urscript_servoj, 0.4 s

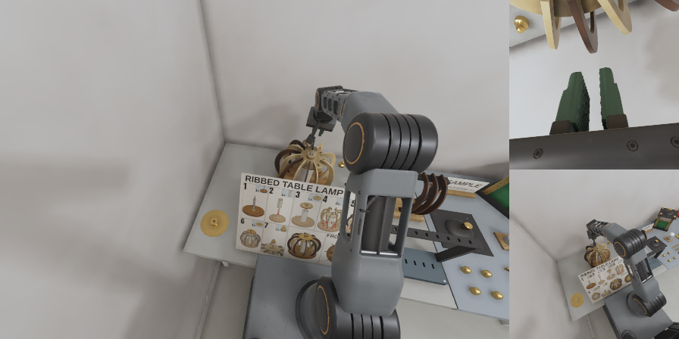R joints -5 33 83 -8 44 -159, 643 32 228, 35 -7 -94, 19 98 0, 15. Torso joints 476. Base. Camera 14 179 737, 61 10 -79, 17 -99 0
servoj([-0.0877, 0.5834, 1.4485, -0.1457, 0.7665, -2.7724])
rq_move(216)
set_torso([0.476])
set_base([0.000, 0.000, 0.0000])

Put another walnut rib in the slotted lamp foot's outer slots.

servoj([-0.0395, 0.4983, 1.4061, -0.2737, 1.0096, -2.2542])
